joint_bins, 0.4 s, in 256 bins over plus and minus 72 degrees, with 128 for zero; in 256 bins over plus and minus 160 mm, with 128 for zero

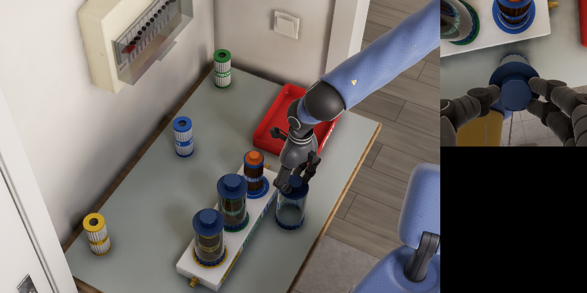R joints 143 28 -117 136 -57 31 -87, 501 -74 1042, 1 0 -100, 23 -97 0, 33, tips 0 -28 176, 15 28 178, -15 27 178. Torso joints 560. Camera -287 648 2472, 54 -34 -77, -55 -84 -1

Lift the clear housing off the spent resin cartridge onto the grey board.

131 128 130 125 126 134 130 67 128 122 129 128 133 129 128 132 129 128
